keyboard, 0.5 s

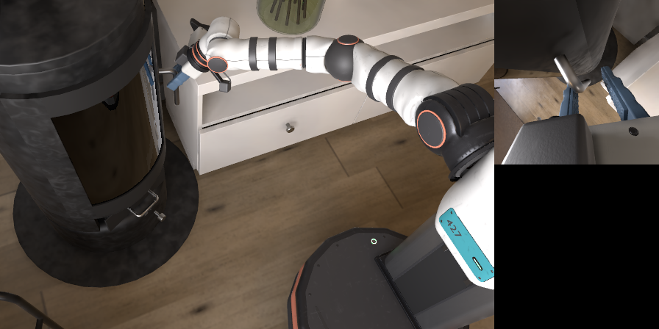R -95 908 739, -55 83 1, 12 7 99, 40. Camera 1530, 8 87 49, 100 -10 0

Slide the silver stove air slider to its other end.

> d16 f5 s43 k5 e16 l5 z3
